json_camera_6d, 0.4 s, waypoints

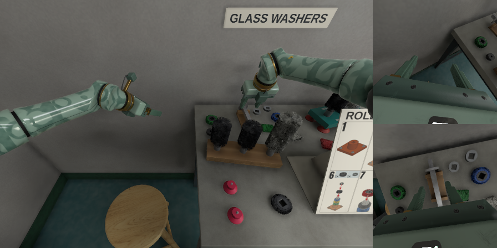R 256 -78 682, -2 47 88, 100 -3 4, 51. L -144 -63 679, 45 10 89, 77 46 -44, 84. Base. Head 0 46. Camera 519, 0 -70 -72
{"right": {"position": [0.256, -0.078, 0.682], "rotation": [-0.045, -0.880, 0.474, 0.999, -0.031, 0.037], "gripper": 0.051}, "left": {"position": [-0.144, -0.063, 0.679], "rotation": [0.453, -0.881, -0.136, 0.767, 0.463, -0.444], "gripper": 0.084}, "base": [0.000, 0.000, 0.000], "head": [0.002, 0.800]}

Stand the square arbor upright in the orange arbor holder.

{"right": {"position": [0.256, -0.046, 0.717], "rotation": [-0.043, -0.881, 0.471, 0.999, -0.029, 0.036], "gripper": 0.045}, "left": {"position": [-0.144, -0.063, 0.680], "rotation": [0.453, -0.881, -0.136, 0.767, 0.463, -0.444], "gripper": 0.084}, "base": [0.000, 0.000, 0.000], "head": [0.000, 0.799]}
